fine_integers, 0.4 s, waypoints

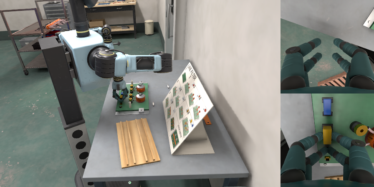R 203 15 38, 1 1 -100, 88 -48 0, 11, tips 19 -13 130, 19 14 130, -19 6 128, -19 -5 128. L 299 403 148, 0 0 -100, -16 -99 0, 25, tips 19 20 131, 19 -20 131, -19 -20 131, -19 20 131. Base. Camera -151 -980 713, 38 76 -53, 88 -47 -6
20282,1481,3778,-26969,-16076,-154,1070,1869,-1303,13020,1857,1387,13040,-1857,641,12813,-1857,-540,12817,29880,40271,14837,-31314,2501,74,2460,1862,2041,13142,1857,-2039,13099,-1857,-2010,13113,-1857,1996,13085,0,0,0

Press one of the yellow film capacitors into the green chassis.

21021,751,6451,-27064,-15968,-52,2465,1870,-2093,13043,1857,2155,13061,-1857,1609,12940,-1857,-1687,12945,29896,40258,14874,-31303,2499,70,2460,1866,2038,13145,1857,-2017,13095,-1857,-1976,13030,-1857,1973,13072,9,-6,-3
